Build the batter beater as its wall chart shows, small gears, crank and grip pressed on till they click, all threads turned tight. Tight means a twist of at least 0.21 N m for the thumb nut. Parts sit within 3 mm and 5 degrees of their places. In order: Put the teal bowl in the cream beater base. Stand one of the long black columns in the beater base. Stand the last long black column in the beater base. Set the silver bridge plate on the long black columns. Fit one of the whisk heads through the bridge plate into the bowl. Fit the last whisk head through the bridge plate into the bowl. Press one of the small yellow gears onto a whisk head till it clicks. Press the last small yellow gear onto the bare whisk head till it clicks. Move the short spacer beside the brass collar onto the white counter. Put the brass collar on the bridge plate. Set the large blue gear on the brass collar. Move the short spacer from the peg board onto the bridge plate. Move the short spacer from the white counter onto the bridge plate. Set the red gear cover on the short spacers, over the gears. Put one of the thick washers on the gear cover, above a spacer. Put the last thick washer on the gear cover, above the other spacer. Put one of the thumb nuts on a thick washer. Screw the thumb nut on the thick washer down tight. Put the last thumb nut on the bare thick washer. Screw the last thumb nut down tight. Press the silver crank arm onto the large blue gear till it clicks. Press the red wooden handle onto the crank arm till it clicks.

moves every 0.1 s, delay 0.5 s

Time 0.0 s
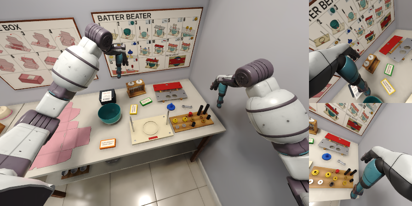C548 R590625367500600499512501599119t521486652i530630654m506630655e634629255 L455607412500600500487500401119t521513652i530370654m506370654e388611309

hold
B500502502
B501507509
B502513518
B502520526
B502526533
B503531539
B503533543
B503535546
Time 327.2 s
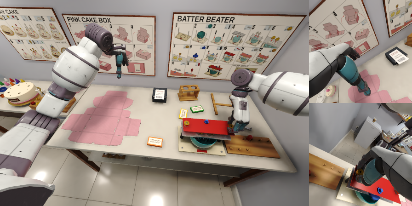C548 R607647331500600500481500402020t521537653i533579654m509577653e660569266 L455607412500600500487500401119t521513652i530370654m506370654e388611309

R500499499501548501500t502515496m500495498
R500499499501548501500t503516496i499493498
R500499499501549501500t503517496i499491498m500493498
R500499499501549501500e515488453
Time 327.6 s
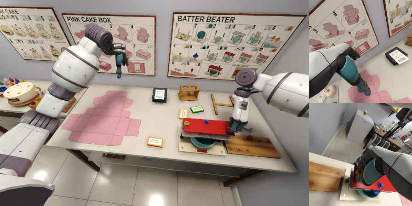C548 R607647331501600500448500415021t521537653i534578654m508577654e663570260 L455607412500600500487500401119t521513652i530370654m506370654e388611309

R500499499501537502500t501509498i499495499m500497499
Rt500500499i499500500m499500500
R499500500501502501500t500499500i500501500m500501500
R499500500501497501500
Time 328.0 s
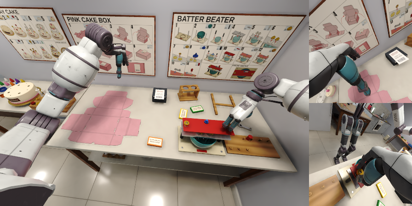C548 R607647332502600499405501469020t520537653i534578655m509577654e669567245 L455607412500600500487500401119t521513652i530370654m506370654e388611309

R500500500501487500500t501500500i500502500m500501500
R500500499500471500500t501500500m500502500
R499500500500459500500t501497499i500504499m500504499e489508539
R500500502499454499500i500503499
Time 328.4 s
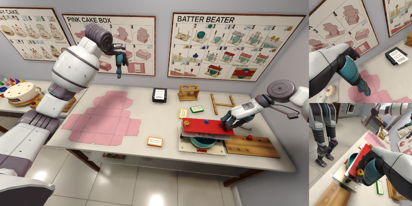C548 R607647332501600499400501500023t519535653i534578655m509577654e671564236 L455607412500600500487500401119t521513652i530370654m506370654e388611309

R500500502499453499500i500502500
R499500501499453499500m500501500e484505540
R499500500499453498500t501503501i500498501m500499502
R499500500499453498500t501507501i500495500m500497501
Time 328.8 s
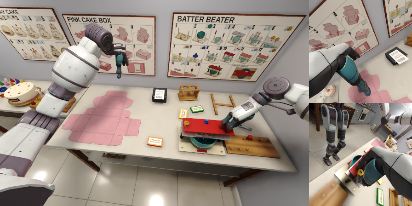C548 R607647331500600501406500465026t521533653i534581655m509580654e669567245 L455607412500600500487500401119t521513652i530370654m506370654e388611310

R499500501499464498500t501505501i500494500m500496501
R500500501499482498500t500499500i500494500m500495500
R500500500t500504499i500498500m500499500
R500500499500499499500t500511497i499496498m500497498
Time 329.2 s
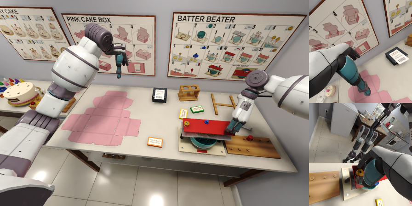C548 R607647331499600501450500414030t521532653i534583655m509582654e663569260 L455607412500600500487500401119t521513652i530370654m506370654e388611309

Rt501517495i499494497m500495497
Rt501513497i499496498m500496498
R500500500500510500500t501514496i499495498m500495498e502497496
R500500499500529500500t501515496i499493498m499494498
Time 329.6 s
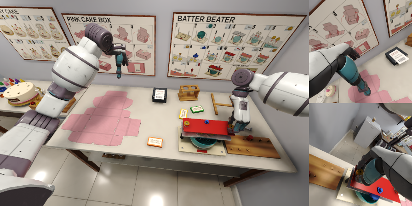C548 R607646331500600500480500402023t522535653i534578655m509578655e661570265 L455607411500600500487500401119t521513652i530370654m506370654e388611309

R500500499500543501500t501510497i499495499m499496498
R500500499500548501500e515496467
R500499499501548501500t501513497m500496499
R500499499501548501500t502515496i499494498m500495498
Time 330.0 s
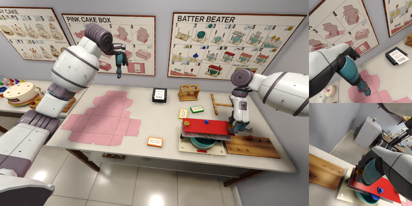C548 R607647331501600500475500403020t522537653i534578654m509578654e661569265 L455607412500600500487500401119t521513652i530370654m506370654e388611309

R500499499501548501500t502516496i499493498m500494498
R499499500501548501500t503516496e515488454
R499499500502537502500t501508498i499497499m500497499
Rt500499500i499500500m500501500
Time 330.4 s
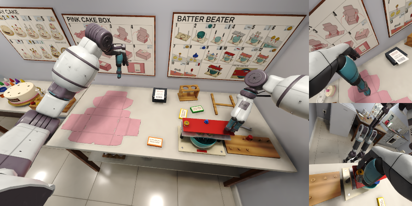C548 R607647332501600499421501438020t521537653i534577654m508578654e666568253 L455607412500600500487500401119t521513652i530370654m506370654e388611309

R499499500501502501500i500501500
R499500501501497501500i500501500m500501500
R500500501501487500500t501500500i500502500m500501500
R500500500500470500500i500502500m500502500
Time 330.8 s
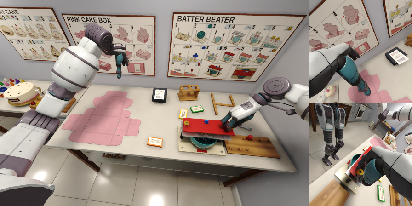C548 R607647331501600499400501498019t520537653i534577654m508578654e671564237 L454607412500600500487500401119t521513652i530370654m506370654e388611309

R499500500499458500500t500498500i500503500m500503500e488509540
R499501501499454499500
R499500502499453499500t499499499
R499500501499453498500i500502500m500501500e484505540
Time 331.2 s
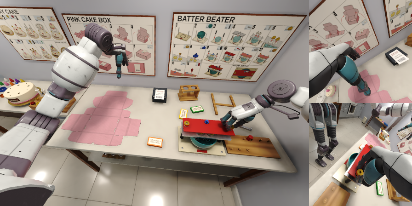C548 R607647331500600500400500493024t521535653i534578654m508579654e671565237 L455607412500600500487500401119t521513652i530370654m506370654e388611309

R500500500499453498500t500504500i500497500m501498500
R500499500499453498500m501496501
R500500500499463498500t501503501i500496501e489500524
R499500501499481498500t501498500i500496500m500496500
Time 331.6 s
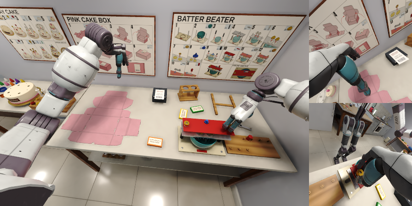C548 R607647331499600501424500435028t521533653i534581654m508582654e666569252 L455607412500600500488500401119t521513652i530370654m506370654e388611309

Rt501503499i499499499m500499499
Rt501510497i499496498m499497498
Rt501517496i498493498m499494497
R500500500500511500500t501511498i499495499m500496499
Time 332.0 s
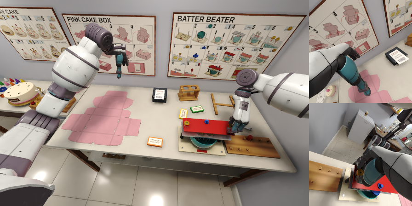C548 R607647331499600500476500403024t521535653i534579655m509579655e661569265 L455607412500600500487500401119t521513652i530370654m506370654e388611309

R500499500501529500500i499494499m500496499
R500499499501543501500i499494498
R500500499501548501500t501511497i499492498m500495498e515495467
R500500499500548501500t501513496
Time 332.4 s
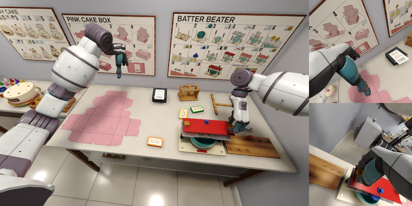C548 R607647331500600500481500402020t521537652i534578654m509577653e660569266 L454607412500600500487500401119t521513652i530370654m506370654e388611309

R500499499501548501500t501515496i499492498m500495498
R500500499501548502500
R500499500502548502500
R500499499501537502500t501508498i499496499m500497499e510488464
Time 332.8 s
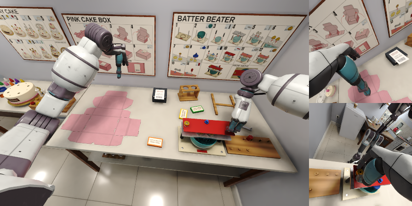C548 R607647331501600500433501426020t521537653i534578654m509576654e664569257 L454607412500600500487500401119t521513652i530370654m506370654e388611309

Rt500499500i499500500m500499500
R499500500501501501500i500501500m500500499
R499500501501496500500m500501500
R500500500501487500500t501500500i500501500
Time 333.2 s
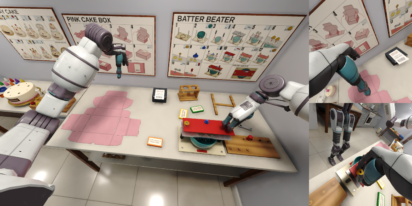C548 R607647331501600499401501486019t521537653i534577655m509576654e670566239 L455607412500600500487500401119t521513652i530370654m506370654e388611309

R500500499500471500500t500499500i500502500m500502500
R500501500500458500500t500497500i500504500m500504500
R500501501499453499500i500503500e486508544
R499500502499453499500t500498500
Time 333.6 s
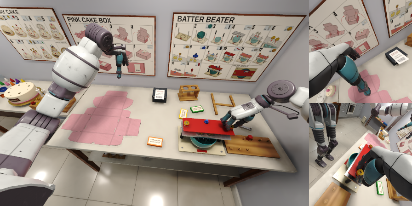C548 R607647331500600499400500499023t521535653i534579655m509577653e671564236 L455608412500600500487500401119t521513652i530370654m506370654e388611309

R499499502499453498500t501500500i500501500m500502500
R499500500499453498500t501505500i500496500m500497501e484503537
R500500499499453498500i500494500
R500500500499463498500t500505500m500496500
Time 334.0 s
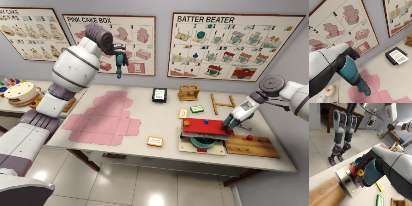C548 R607647331499600501414500449029t521532653i534582655m509581654e667568249 L455607412500600500487500401119t521513652i530370654m506370654e388611309

R499500501499481499500t500501500i499499500m500499500
Rt500506499i499498499m500498499
Rt500512497i499494498m500495498
R500500500500500499500t501517495i499491497m499492497
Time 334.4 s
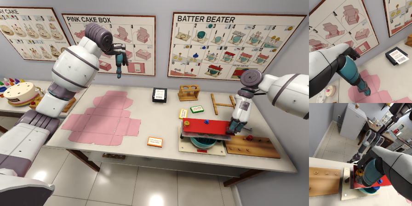C548 R607647331499600501465500406025t522534653i534579655m509580655e662569263 L455607412500600500487500401119t521513652i530370654m506370654e388611309

R500500500500511499500t501514496i499493498m499495498
R500500499500529500500t501512497i499493498m500495498
R500500499500543500500e513497474
R500500499501547501500
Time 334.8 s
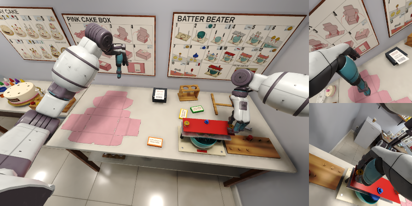C548 R607647331499600500481500402022t522536653i534578655m509578654e660570266 L455607412500600500487500401119t521513652i530370654m506370654e388611309

R500500499501548501500t501514496i499492498m499494498
R500499499501548501500t501516496e516492458
R500499500501548501500t502518495i498491497m499493497
R500500500501548502500m500493498
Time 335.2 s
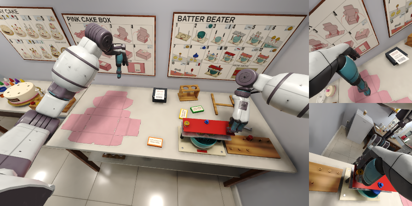C548 R607647331501600500447500415021t522536653i534577654m509577654e663570260 L455607412500600500487500401119t521513652i530370654m506370654e388611309

R500499499502537502500t501509498i499496499m500497499
R500499500t500499500i501500500m500501500
R499500500501502501500i501500500
R499500501500497501500t501499500i500501500
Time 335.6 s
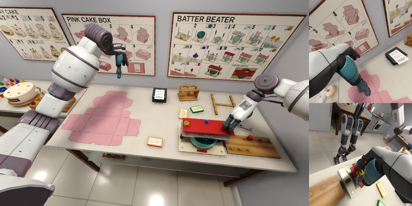C548 R607647331502600499405502469020t521536653i534577654m508577654e669567244 L455607412500600500487500401119t521513652i530370654m506370654e388611309

R500500501500487500500m500501500
R500500500500470500500t500499500i500502500m500502500e493504527
R500500500500458500500t500497500i500504500m500504500
R500500501500454499500
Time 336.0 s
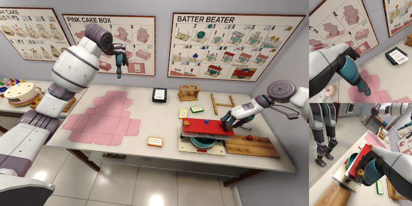C548 R607647331501600500400501500023t520534653i535577655m508578654e671565236 L455607412500600500487500401119t521513652i530370654m506370654e388611309

R499501501499453499500t500499500i500504500m500503500
R499500501499453499500e484505541
R499500500499453498500t500506500i499495500m501497501
R500500500499453498500t500507500i499495500
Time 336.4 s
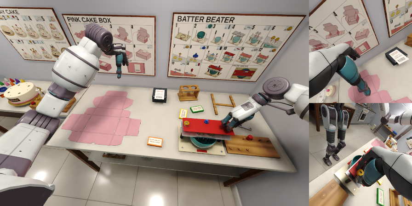C548 R607647332500600501407500464027t521533653i534580655m508580654e669567245 L455607412500600500487500401119t521513652i530370654m506370654e388611310

R499500500499464498500i499495500m500496500
R499500501499482498500t500501500i500499500m500499500e494498513
R500500500t500507498i500497499m500497499
Rt501514496i499494498m500494498
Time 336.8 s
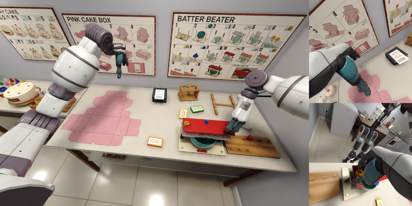C548 R607647331499600501450500414029t521533653i534582655m509582654e663570259 L455607412500600500487500401119t521513652i530370654m506370654e388611309

Rt501518495i499492498m499492497
R500500500500510500500t501515495i499494498m499494497
R500500499500528500500t501517495i499493498m499493497
R500500499501542500500t501513496i499494498m500495498
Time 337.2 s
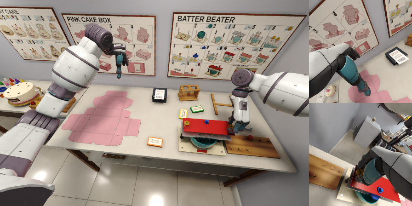C548 R607647331500600500480500402023t522536654i534579655m509579655e660570266 L455607412500600500487500401119t521513652i530370654m506370654e388611309

R500499499501548501500t501515496i499493498e515495467
R500499499501549501500t502516496m500495498
R500499499501548501500i498493498
R500499499501548501500
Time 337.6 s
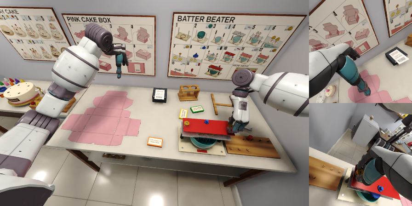C548 R607647331501600500463500407019t521538653i534577654m508577654e662570263 L455607412500600500487500401119t521513652i530370654m506370654e388611309

R500499499501548502500e515487453
R499499500502537502500t501508498i499497499m500497499
R499499500t500500499i501500500m500500501
R499499500501502501500t500499500m500501500
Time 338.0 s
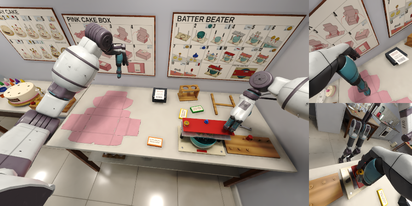C548 R607647332502600499412501453019t520538653i534577654m508577654e667568249 L455607412500600500487500401119t521513652i530370654m506370654e388611309

R499500501500497501500i500501500
R499500500500487500500t501500500i500502500m500501499
R500500499500471500500m500502500
R500500500500458500500t500497500i500504500m500504500
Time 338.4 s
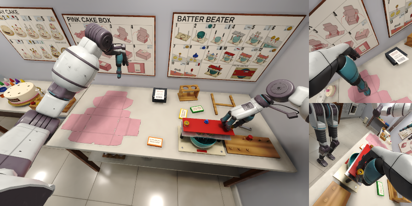C548 R607647332501600500400501501020t520536653i534577654m508577654e671565236 L455607412500600500487500401119t521513652i530370654m506370654e388611310

R500501502500454499500i500503500m500504500e486508543
R499500502499453499500m500502500
R499499501499453498500i500501500m500501500
R499500500499453498500t500505500i499497500m501498501e484503537
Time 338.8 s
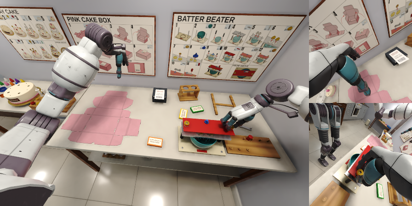C548 R607647331500600500402500480024t521534653i534579654m508579654e670566241 L455607412500600500487500401119t521513652i530370654m506370654e388611309

R500500500499454498500t500506500i499496500m501497501
R500499501499464498500m501496500
R499500501499481499500t500499500i500496500m500495500
Rt500504499i500499500m500499500
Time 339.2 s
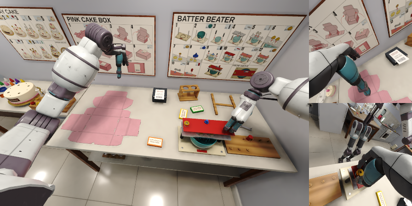C548 R607647331499600501436500423030t521532653i534582654m508582654e665570256 L455607412500600500488500401119t521513652i530370654m506370654e388611309

R500500500500499499500t501510498i499496499m499497499
Rt501515496i499495498m499496497
R500500500500510499500t501509498i499496499m500498499
R500500500500529500500t501510498i499495499m500498499
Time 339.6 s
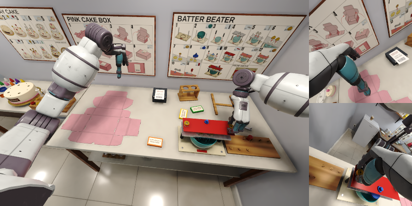C548 R607647331499600500480500402023t521535654i534579655m509578654e661570265 L455607412500600500487500401119t521513652i530370654m506370654e388611309

R500500499500543500500t501511497i499494498m500497499e513496474
R501500499501548501500t502513497i499493498m500496499
R500500499501548501500t502515496i499492498
R500500499501548501500t503516495m500495498
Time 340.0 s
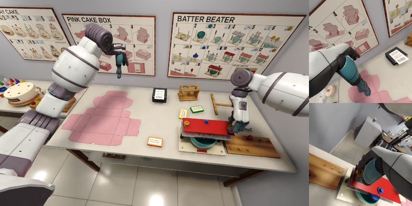C548 R607647331500600500476500403020t521537653i534579654m509577653e661570265 L455607412500600500487500401119t521513652i530370654m506370654e388611309

R500499499501548502500e516489455
R500499499501548502500i499492497
R500499499501537502500t501508498i499496499m500498499
Rt499500500i499500500m500500501
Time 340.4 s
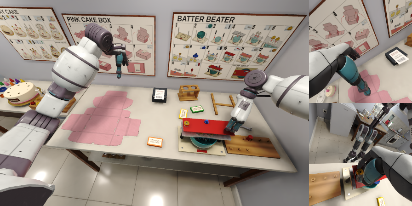C548 R607647331502600500422501438020t520537653i534578654m509576654e666569253 L455607412500600500487500401119t521513652i530370654m506370654e388611309

R499500499502502501500t500499500i500501500m500501500
R499500500501497500500i500501500
R500500500500487500500t501500500i500501500m500501500
R500500500500471500500t501500500i500502500m500502500
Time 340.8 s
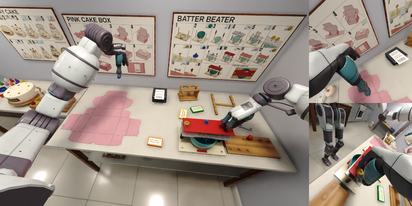C548 R607647331501600499400501497020t520537653i534578654m509577653e671565237 L455607412500600500487500401119t521513652i530370654m506370654e388611309

R499500500500458500500t501497500i500504500m500504500e489508539
R499500501500454499500t501497500i500503500m500504500
R500500502499453499500t500497500
R499500501499453499500t500499500m500501500e483506541
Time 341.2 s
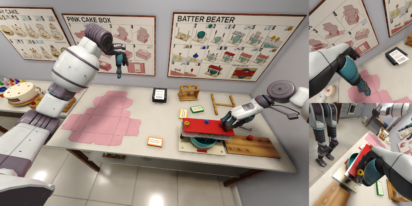C548 R607647331500600500400500493023t520535653i534580654m509578654e671566237 L455607412500600500487500401119t521513652i530370654m506370654e388611309

R499500500499453498500t501505500i500497500m500497501
R500499500499453498500t501506500i500496500m500496501
R500500500499464498500t501506500i500496500m500496500
R499500501499482498500t500500499i500495500m500495500
